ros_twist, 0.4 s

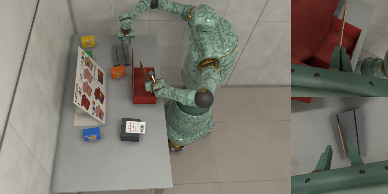R 540 -169 1002, -1 1 -100, 100 10 -1, 36. L 404 173 1028, 21 -76 -62, -96 -27 0, 2. Base. Camera 563 1187 2352, -8 -56 -83, -100 6 5

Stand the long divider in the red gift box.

right_twist: {linear: {x: 0.004, y: -0.003, z: -0.052}, angular: {x: 0.00, y: 0.00, z: 0.02}}
right_gripper: {position: 0.036}
left_twist: {linear: {x: 0.016, y: -0.015, z: -0.041}, angular: {x: 0.00, y: 0.00, z: -0.02}}
left_gripper: {position: 0.000}
cmd_vel: {linear: {x: 0.000, y: 0.000}, angular: {z: 0.000}}
